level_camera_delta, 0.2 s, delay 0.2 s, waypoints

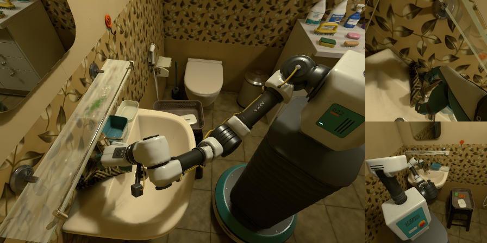R -206 601 289, -22 96 18, -97 -24 9, 69, tips 15 5 124, 23 89 126, 6 89 125, -10 40 66, -21 39 59. Base. Camera 1566, 2 77 63, 100 -3 0

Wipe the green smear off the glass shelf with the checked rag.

R482515502500500500498t500501500i500500500m500499500r500500500l501500500 B500500500
